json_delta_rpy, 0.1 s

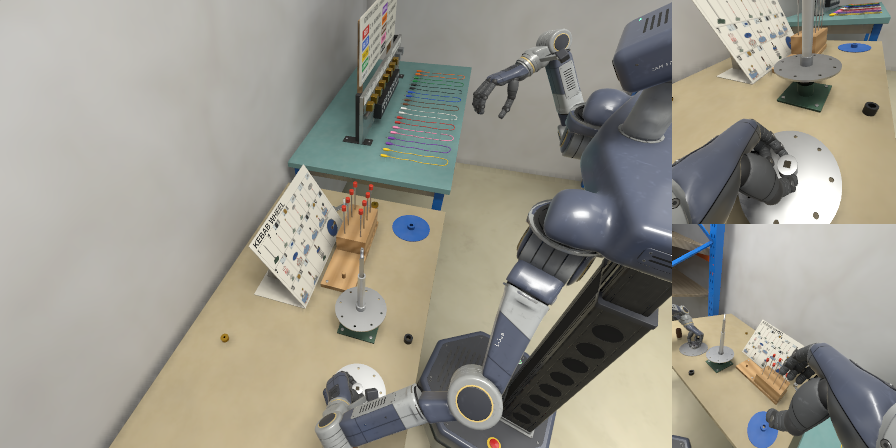R 333 -290 1233, 0 42 -91, 79 55 26, 50, tips 15 14 124, 21 80 125, 4 79 126, -12 80 122, -28 82 109. L 352 439 742, -25 -43 -87, -87 50 0, 12, tips 15 -28 124, 15 -67 125, 7 -44 71, -10 -40 63, -21 -39 56. Base. Camera 165 760 1753, 41 -58 -71, -84 -55 -4

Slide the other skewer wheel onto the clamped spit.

{"left": {"position": {"x": 1.2, "y": -0.3, "z": 12.8}, "grip": 0.00, "thumb": {"thumb_x": 0.0, "thumb_y": -0.9, "thumb_z": -0.2}, "little": {"little_x": -0.2, "little_y": 0.2, "little_z": -0.9}}}
